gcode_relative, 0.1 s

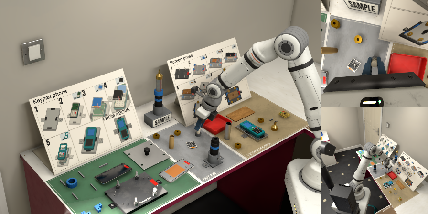R 511 -286 46, 25 -17 -95, -54 -84 0, 14. Base. Camera 657 1407 1223, 1 -84 -54, -100 -3 3

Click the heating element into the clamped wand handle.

G91 G1 X-0.3 Y2.0 Z13.9 A-0.1 B0.1 C0.8 S0.4
